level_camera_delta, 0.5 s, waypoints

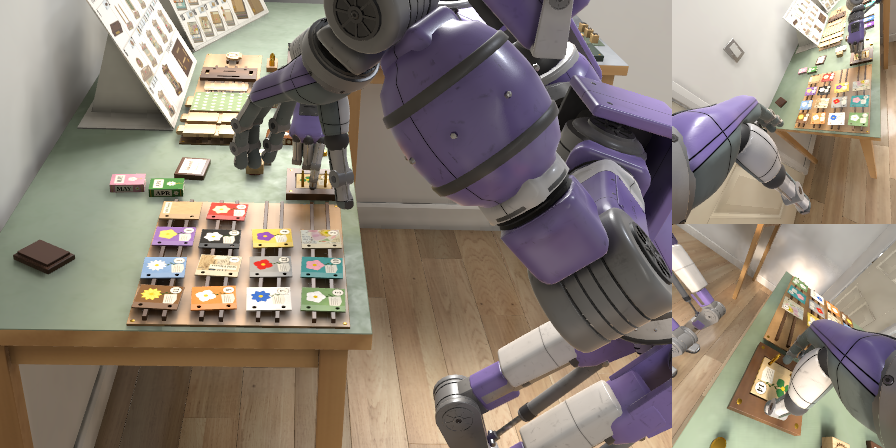R -10 651 1330, 0 100 -2, -4 -2 -100, 39, tips 15 9 125, 15 82 125, 6 44 69, -10 41 61. L -17 353 720, 0 100 1, 68 0 -73, 96, tips 15 12 123, 21 -106 124, 4 -106 125, -13 -107 122. Base. Camera 676, 2 49 87, 100 -4 0

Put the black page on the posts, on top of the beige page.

R495465495499499500502i500503500m500500505r500499504 L500500501500500500500 B500500500
